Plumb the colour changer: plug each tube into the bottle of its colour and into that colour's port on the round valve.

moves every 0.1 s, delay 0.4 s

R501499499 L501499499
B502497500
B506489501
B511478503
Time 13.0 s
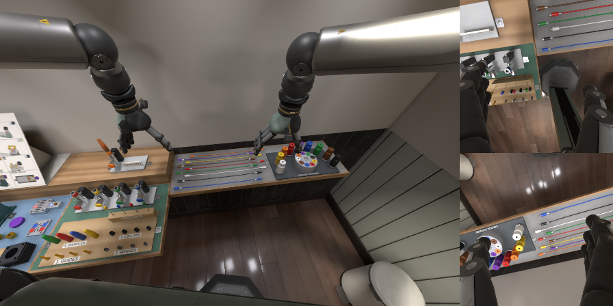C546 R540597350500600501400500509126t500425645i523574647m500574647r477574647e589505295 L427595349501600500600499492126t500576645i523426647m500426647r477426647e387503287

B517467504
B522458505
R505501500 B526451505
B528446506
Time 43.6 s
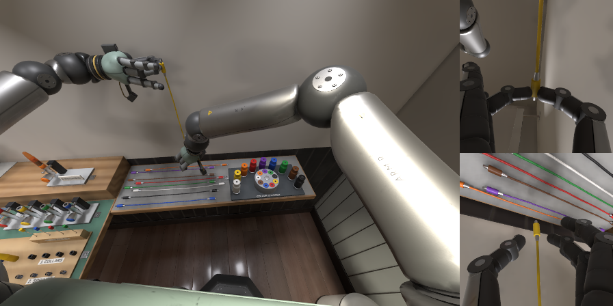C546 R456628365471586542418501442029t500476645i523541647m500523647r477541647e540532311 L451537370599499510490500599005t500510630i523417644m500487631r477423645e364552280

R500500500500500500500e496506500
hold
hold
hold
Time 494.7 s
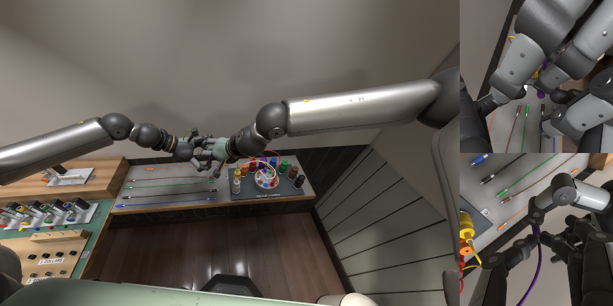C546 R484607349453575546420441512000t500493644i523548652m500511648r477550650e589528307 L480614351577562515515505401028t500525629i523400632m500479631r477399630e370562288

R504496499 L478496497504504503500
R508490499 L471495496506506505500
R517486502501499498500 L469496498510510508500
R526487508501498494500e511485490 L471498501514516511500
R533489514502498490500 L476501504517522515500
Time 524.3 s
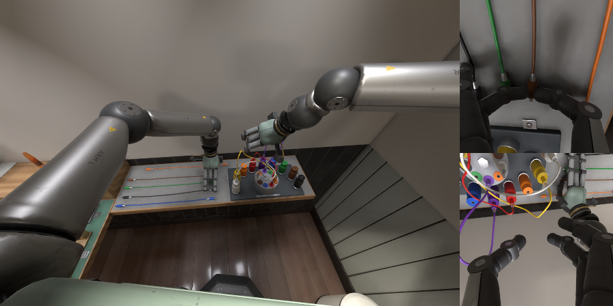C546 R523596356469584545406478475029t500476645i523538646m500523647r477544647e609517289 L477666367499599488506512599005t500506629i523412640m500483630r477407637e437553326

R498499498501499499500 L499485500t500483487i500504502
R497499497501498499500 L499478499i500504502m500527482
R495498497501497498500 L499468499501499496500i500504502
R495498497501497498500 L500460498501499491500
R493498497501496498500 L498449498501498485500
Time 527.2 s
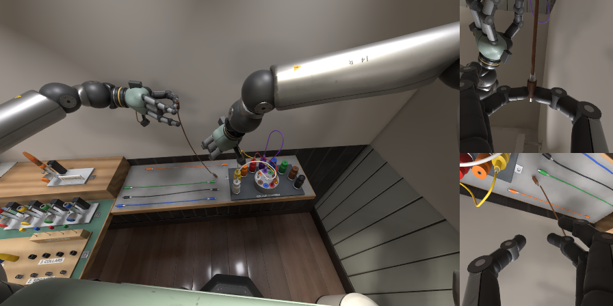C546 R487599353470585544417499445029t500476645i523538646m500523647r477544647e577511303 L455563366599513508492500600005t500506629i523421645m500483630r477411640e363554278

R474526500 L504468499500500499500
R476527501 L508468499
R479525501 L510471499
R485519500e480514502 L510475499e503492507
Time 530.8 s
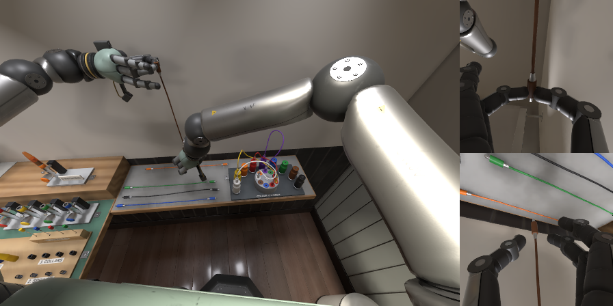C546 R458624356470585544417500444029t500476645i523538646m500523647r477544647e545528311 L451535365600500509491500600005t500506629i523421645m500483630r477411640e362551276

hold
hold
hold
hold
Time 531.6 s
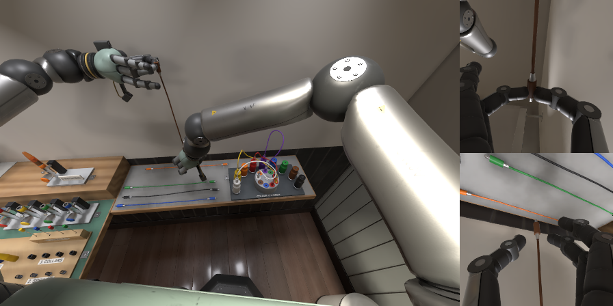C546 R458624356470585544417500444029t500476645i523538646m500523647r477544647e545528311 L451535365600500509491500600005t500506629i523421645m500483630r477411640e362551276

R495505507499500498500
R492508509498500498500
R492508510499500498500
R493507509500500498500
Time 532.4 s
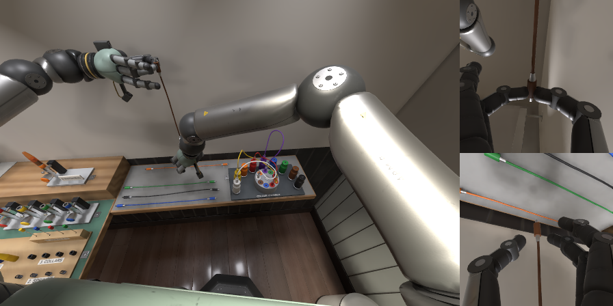C546 R454627360473587542417501444029t500476645i523538646m500523647r477544647e539531311 L451535365600500509491500600005t500506629i523421645m500483630r477411640e362551276

hold
hold
hold
hold
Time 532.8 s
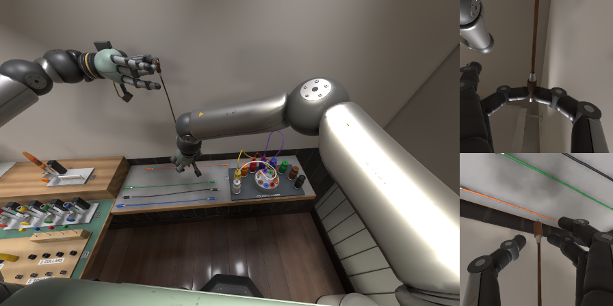C546 R453629363474587542417503444029t500476645i523538646m500523647r477544647e537536312 L451535365600500509491500600005t500506629i523421645m500483630r477411640e362551276

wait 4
R499499499499500500500
R498499499
R498499498499500501500
L501499498
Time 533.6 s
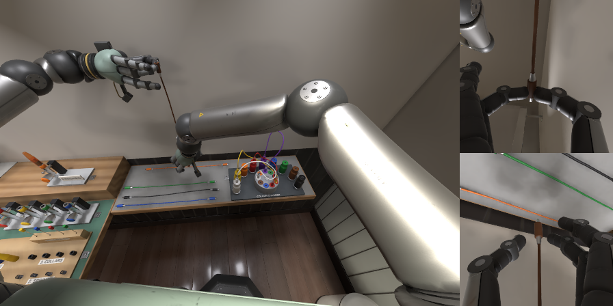C546 R453629363474587542417503444029t500476645i523538646m500523647r477544647e537536312 L451535365600500509491500600005t500506629i523421645m500483630r477411640e362551276

hold
hold
Rt500514500i500503500m500491500r500497500
hold
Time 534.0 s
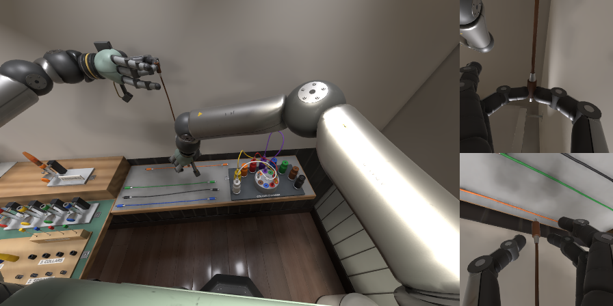C546 R452629363474588541417501444029t500476645i523538646m500523647r477544647e536537311 L451535365600500509491500600005t500506629i523421645m500483630r477411640e362551276

Ri500503500m500490500
Rm500489499
hold
Rt500503500m500490498
Rt500505500m500487496
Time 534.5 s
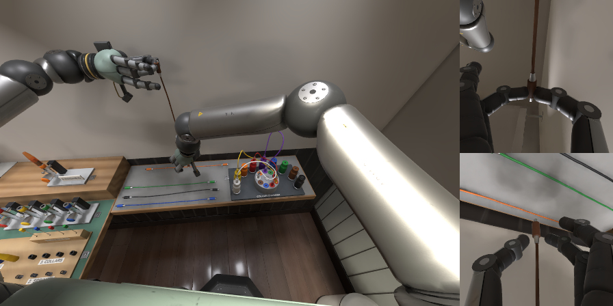C546 R452629363474588541417501444020t500481645i523539646m500519647r477543647e537537312 L451535365600500509491500600005t500506629i523421645m500483630r477411640e362551276

Rt500507499m500485494
Rt500509498m500484493
Rt500511495m500484492
Rt500513493m500485492
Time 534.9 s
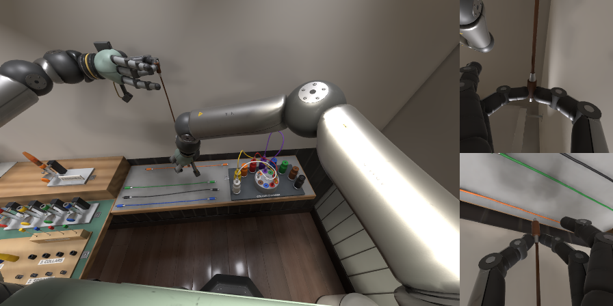C546 R452629363474588541417501444005t500488645i523541646m500511647r477541647e537537312 L451535365600500509491500600005t500506629i523421645m500483630r477411640e362551276

hold
hold
hold
R509491498 L503498497491499502500
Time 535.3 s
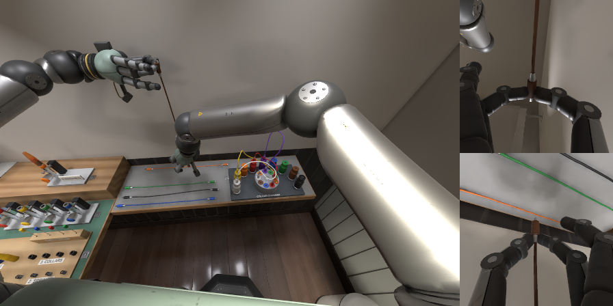C546 R452629363474588541417501444002t500488647i523541646m500508647r477541647e537537312 L451535365600500509491500600005t500506629i523421645m500483630r477411640e362551276

R518482497 L505498495481499505500
R527471496500499500500 L508498493475498507500
R532465494500498501500 L510498492471496507500
R536461495e537473496 L509498491466494508500
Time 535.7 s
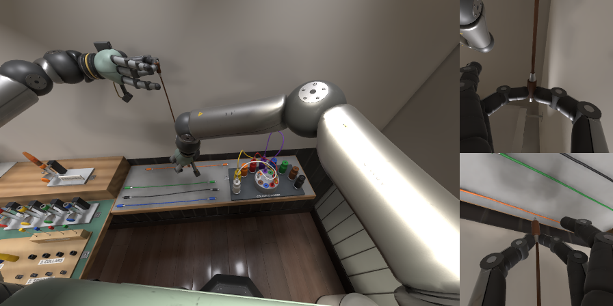C546 R452629363474588541417501444001t500490645i523541646m500509647r477541647e537537312 L451535365600500509491500600005t500506629i523421645m500483630r477411640e362551276

R537462494500499500500e537473493 L509498491462493509500
R539465493500498500500e540477492 L509498491459490510500
R541469493500498501500e544481490 L510500491458487510500
R546474493500498501500e547486488 L512509490457484510500
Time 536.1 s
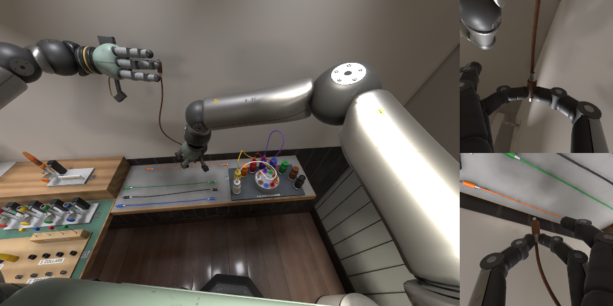C546 R460621361473587540418501443001t500490645i523541646m500509647r477541647e549529312 L453535364599510510488528595005t500506629i523421645m500483630r477411640e363548276

R548480491499497501500e548491486 L513519489456482510500
R549486490499497501500e550495484 L512527489456479510500
R550491490500497501500e550499482 L512533490457476509500
R551495489500496501500e551504479 L512539490458474508500
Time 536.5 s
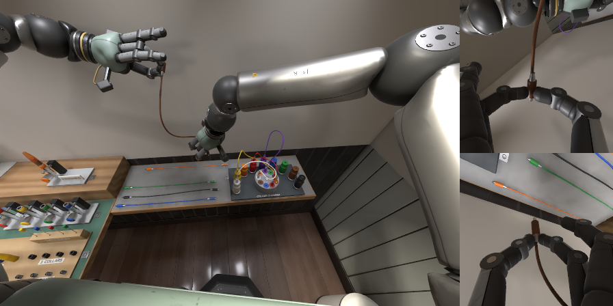C546 R476605359471587540419501441001t500490645i523541646m500509647r477541647e568518308 L457535361595529511470573561005t500506629i523421645m500483630r477411640e365542280

R551498489500496501500e550507476 L513542489461473506500
R551500489500496501500e547509474 L513545489464472505500
R551501489500497501500e544511472 L512547489465471505500
R547510490500497501500e539516474 L512549489468471504500
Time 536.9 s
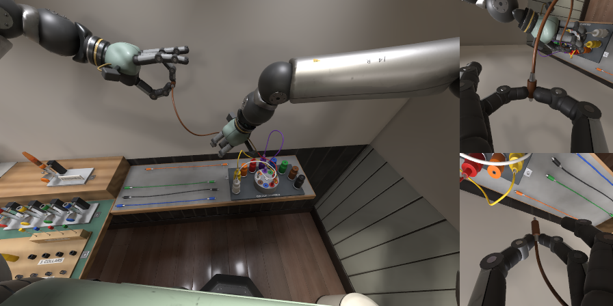C546 R496597356468587539422499438001t500490645i523541646m500509647r477541647e590515301 L461545356586550512451587494005t500506629i523421645m500483630r477411640e367540284

R540521491500497501500e533520478 L511550490471472504500
R526533494e521523490 L510549491475475501500
R513542497e509524502 L510549491479477499500
R504544499e501524509 L508547492483480497500
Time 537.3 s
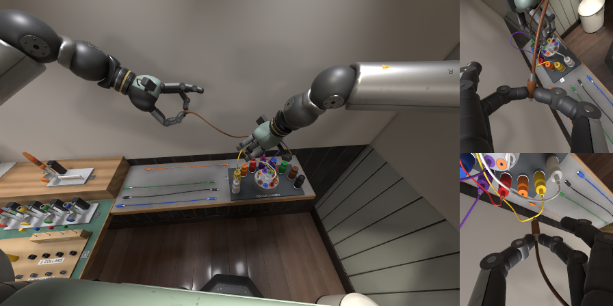C546 R521597351464586537426498433001t500490645i523541646m500509647r477541647e611518289 L466567352575565511464555425005t500506629i523421645m500483630r477411640e368544286

R500543499500500500500e499523510 L507543492486484495500
R499538498e497519510 L507540492492491493500
R500531498e497516508 L507536492498497492500
R500524498e498513506 L505530493501499492500
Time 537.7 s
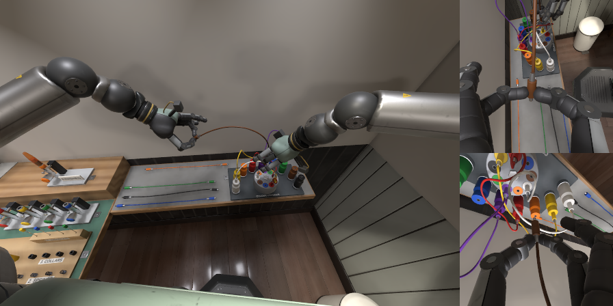C546 R533611349462585536428497431001t500490645i523541646m500509647r477541647e621528284 L471590348568572512497519402005t500506629i523421645m500483630r477411640e368551288

R500518498 L504523495502500493500
R501510499 L503512497
hold
L500499499
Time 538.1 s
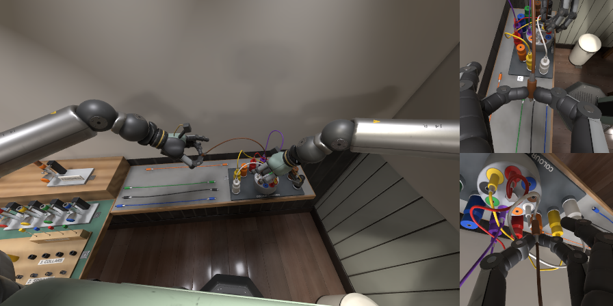C546 R533626349462585536428497430001t500490645i523541646m500509647r477541647e620536287 L474606345572568513513505401005t500506629i523421645m500483630r477411640e366559283

hold
R500499499 L500499498500500499500
hold
R499500499 L500499499500500500500
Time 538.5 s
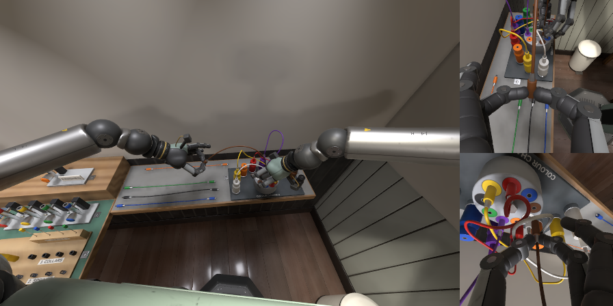C546 R534633349462585536428497431001t500490645i523541646m500509647r477541647e620539288 L475614344577562514514506401005t500506629i523421645m500483630r477411640e365562281

R499500500
hold
hold
hold
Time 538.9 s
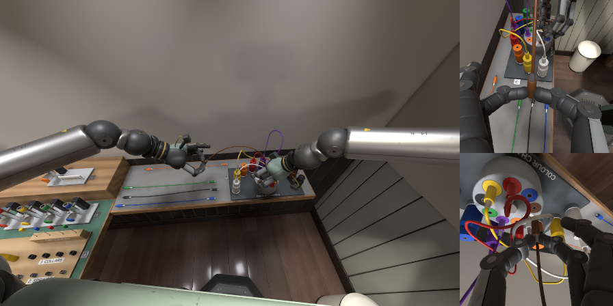C546 R534633349462585536428497431001t500490645i523541646m500509647r477541647e620539288 L475614344577562514514505401005t500506629i523421645m500483630r477411640e365562281

R501504498
R501510498
R501511498
R500509499
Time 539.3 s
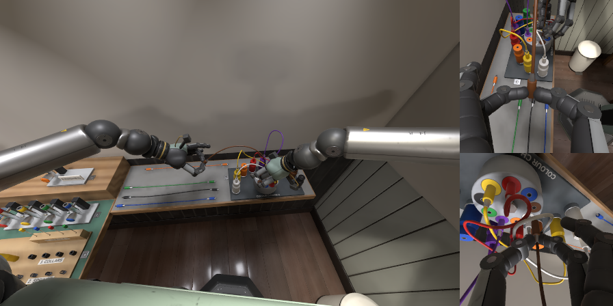C546 R533633349462585536428497431001t500490645i523541646m500509647r477541647e620539288 L475614344577562514514505401005t500506629i523421645m500483630r477411640e365562281

R500506499
R500504499
R500503499
R500503498
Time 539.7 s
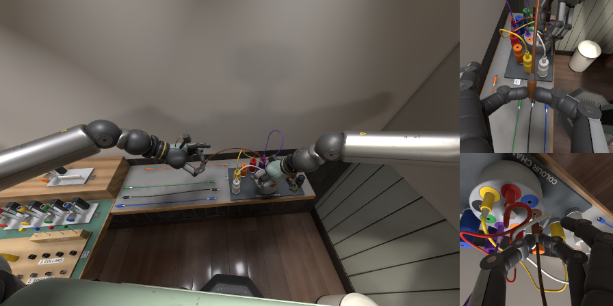C546 R534637349462585536428497431001t500490645i523541646m500509647r477541647e620541289 L475614344577562514514505401005t500506629i523421645m500483630r477411640e365562281

R501503498
R501503499
R501503499t500500501m500496499
Rm500494498
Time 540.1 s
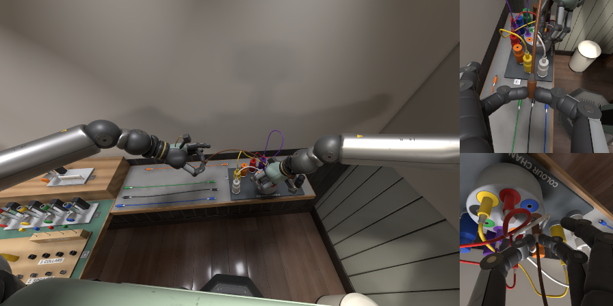C546 R533639349462585536428497431001t500490645i523541646m500509647r477541647e620543289 L475614344577562514514505401005t500506629i523421645m500483630r477411640e365562281

Rt500500501m500492496
Rm500489495
Rt500503499m500487494
Rt500506497m500486494
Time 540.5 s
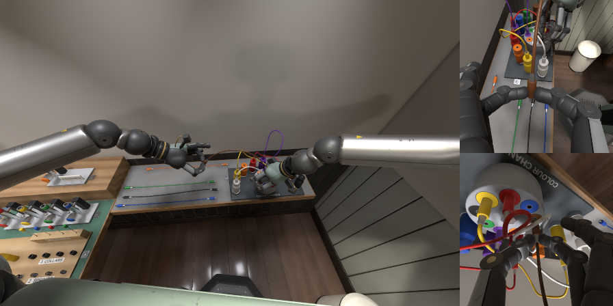C546 R533639349462585536428498431002t500490645i523541646m500509647r477541647e620543290 L475614344577562514514505401005t500506629i523421645m500483630r477411640e365562281

hold
hold
R500501498
R500499499
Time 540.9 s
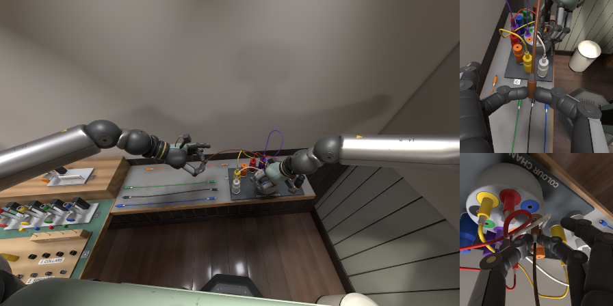C546 R533639349462585536428498431002t500488646i523541646m500507646r477541647e620543290 L475614344577562514514505401005t500506629i523421645m500483630r477411640e365562281

hold
R501499499
hold
hold
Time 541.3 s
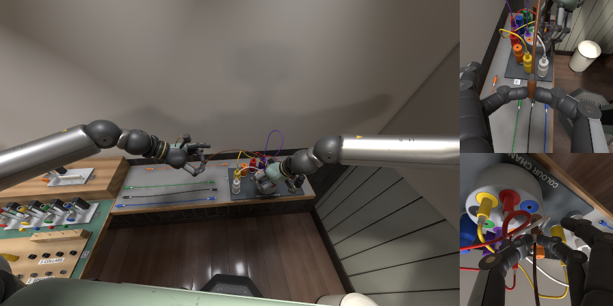C546 R533639349462585536428498431001t500488645i523541646m500507646r477541647e620543290 L475614344577562514514505401005t500506629i523421645m500483630r477411640e365562281

Rt500502500i500511501m500501501r500510501
Rt500508497i500560485m500492497r500559485
Rt500513494i500551489m500485492r500551489
Rt500517492i500529492m500477488r500529492
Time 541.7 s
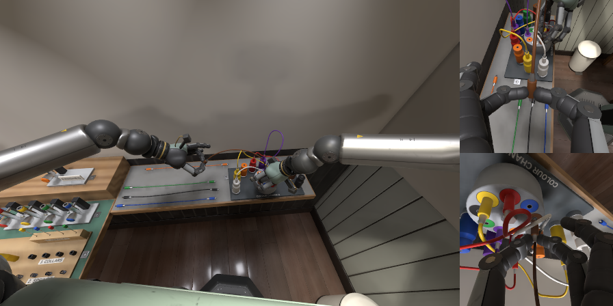C546 R533639349462585536428497431001t500488645i523541646m500507646r477541647e620543289 L475614344577562514514505401005t500506629i523421645m500483630r477411640e365562281

Rt500515493i500498501m500479489r500498501
Rt500510495m500485493r500493504
Rt500511495i500493504m500484492r500494503
Rt500514493i500493503m500479489r500494503
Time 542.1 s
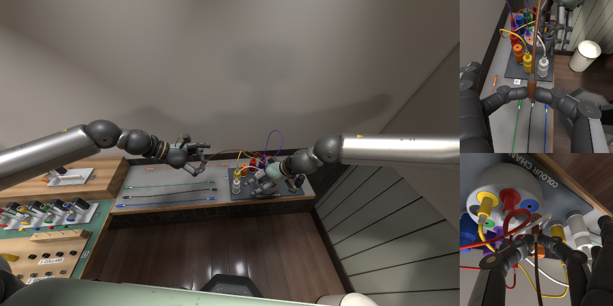C546 R533639349462585536428497431001t500489645i523586641m500508646r477586641e620543289 L475614344577562514514505401005t500506629i523421645m500483630r477411640e365562281

Rt500517492i500494503m500476487r500494503
Rt500518491m500473485
Rt500513494i500497502m500481490r500496502
Rt500514493i500498501m500479489
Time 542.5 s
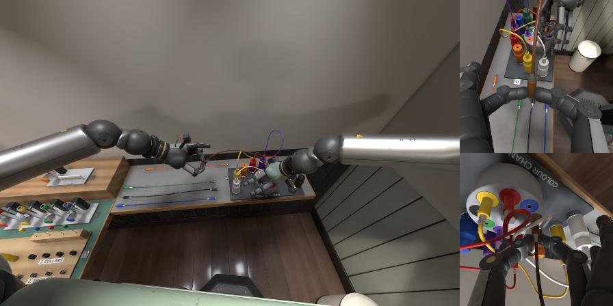C546 R533639349462585536428497431000t500490645i523584642m500508646r477585642e620543289 L475614344577562514514505401005t500506629i523421645m500483630r477411640e365562281

Rt500516492m500476487
Rt500518491m500473485
Rt500521489m500469481
Ri500501500
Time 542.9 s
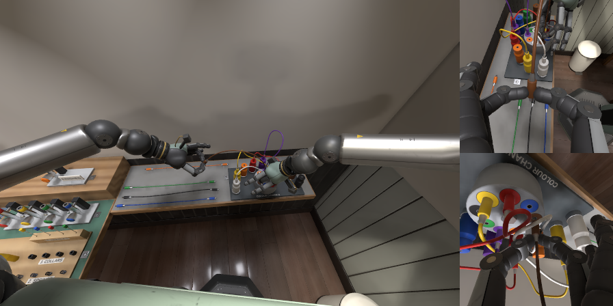C546 R533639349462585536428497431000t500490645i523578645m500508646r477578645e620543289 L475614344577562514514505401005t500506629i523421645m500483630r477411640e365562281

Rt500513494i500499500m500480489
Rt500507497m500489495r500499500
Ri500499500
Ri500501500
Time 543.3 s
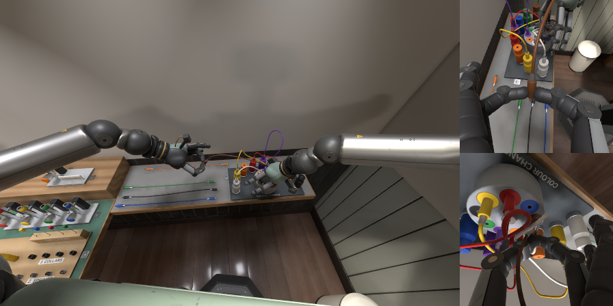C546 R533639349462585536428497431000t500493643i523577645m500503645r477577645e620543289 L475614344577562514514505401005t500506629i523421645m500483630r477411640e365562281

Rr500501500
hold
hold
Ri500499499r500499500
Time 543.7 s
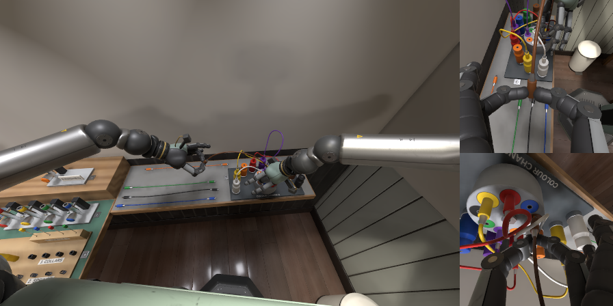C546 R533639349462585536428497431000t500492644i523576646m500505646r477576646e620543289 L475614344577562514514505401005t500506629i523421645m500483630r477411640e365562281

Ri500490504r500489504
Ri500487505r500488504
Ri500486504r500488504
Ri500491502r500491502
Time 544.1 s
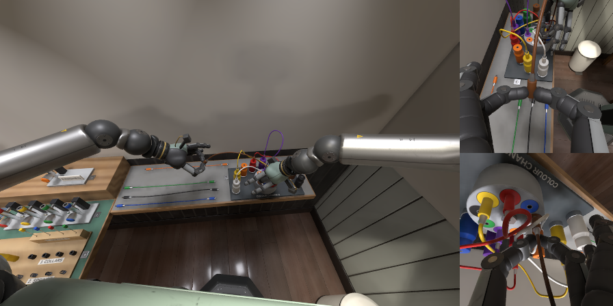C546 R533639349462585536428497431000t500492644i523577645m500505646r477578645e620543289 L475614344577562514514505401005t500506629i523421645m500483630r477411640e365562281

Ri500494501r500493501
Ri500494501r500494501
Rr500495500
Ri500496500r500495500
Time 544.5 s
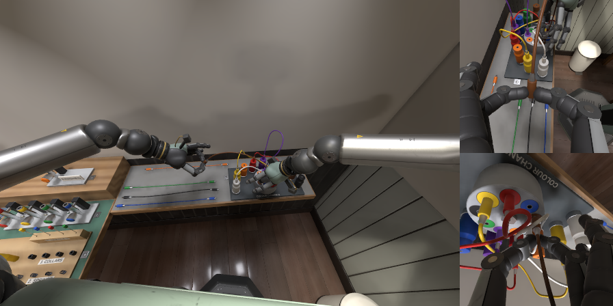C546 R533639349462585536428497431000t500492644i523563650m500505646r477565650e620543289 L475614344577562514514505401005t500506629i523421645m500483630r477411640e365562281

Ri500496500r500495500
Rr500495500
Ri500496499r500495500
Rt500492501i500503498m500506500r500502498
Rt500488501i500499499r500499499
Rt500488501i500497499m500506500r500498499
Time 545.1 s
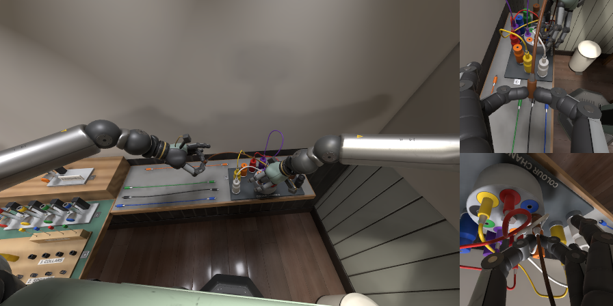C546 R533639349462585536428497431000t500492644i523555651m500505646r477555650e620543289 L475614344577562514514505401005t500506629i523421645m500483630r477411640e365562281

Rt500491500m500508501r500495499
Ri500496499m500509501r500495499
Ri500496499m500508501r500495499
Ri500496499r500495499
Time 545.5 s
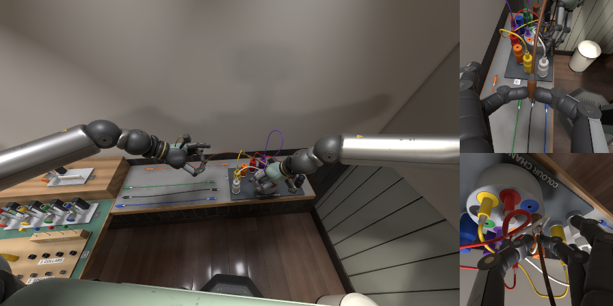C546 R533639349462585536428497431005t500486645i523554649m500508645r477553649e620543289 L475614344577562514514505401005t500506629i523421645m500483630r477411640e365562281

Ri500495499r500495499
Ri500495499r500496499
Ri500495499m500501500r500497499
hold
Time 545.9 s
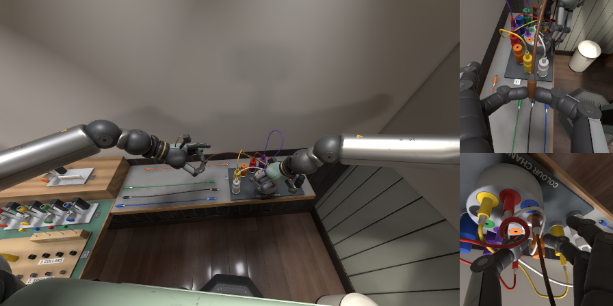C546 R533639349462585536428497431020t500480645i523548648m500518646r477546648e620543289 L475614344577562514514505401005t500506629i523421645m500483630r477411640e365562281

hold
R502500496
R504500493
R505500492
R505499492
R504499494
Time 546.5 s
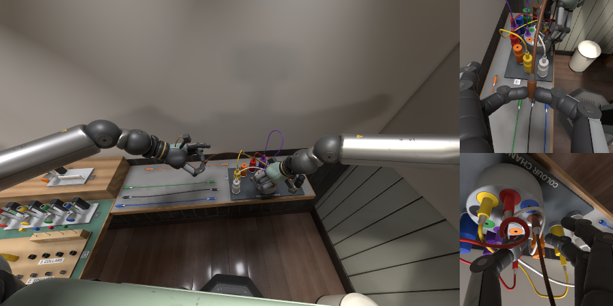C546 R533639349462585536428497431022t500479645i523541647m500519646r477541647e620543289 L475614344577562514514505401005t500506629i523421645m500483630r477411640e365562281

R502500496
hold
hold
hold
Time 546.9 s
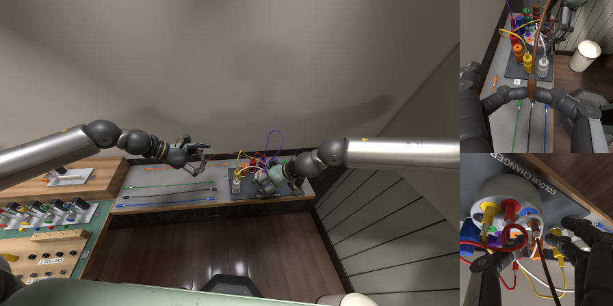C546 R535639346462585536428497431023t500479645i523541647m500519646r477541647e622543287 L475614344577562514514505401005t500506629i523421645m500483630r477411640e365562281

R502500496
R503500494
R503500495
R503500496
Re501498499
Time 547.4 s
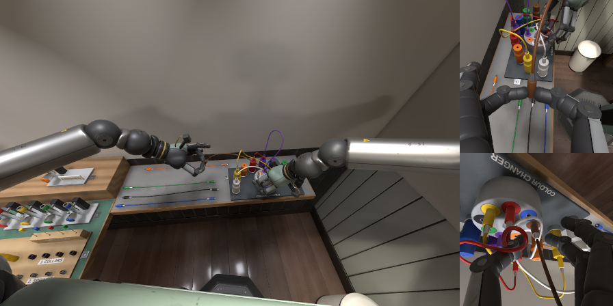C546 R536640345462585536428497431023t500479645i523541647m500519646r477541647e622544287 L475614344577562514514505401005t500506629i523421645m500483630r477411640e365562281

hold
hold
hold
R499499499
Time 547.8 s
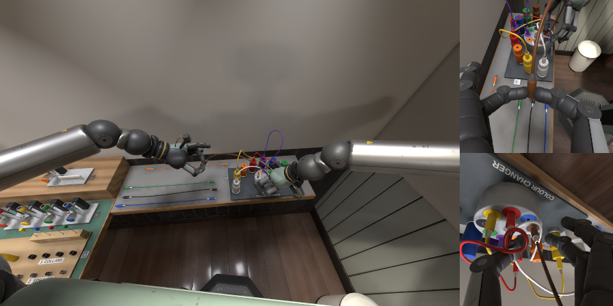C546 R537640344462585536428497431023t500479645i523541647m500519646r477541647e623544285 L475614344577562514514505401005t500506629i523421645m500483630r477411640e365562281

R498500499
hold
R500499499500500501500
hold
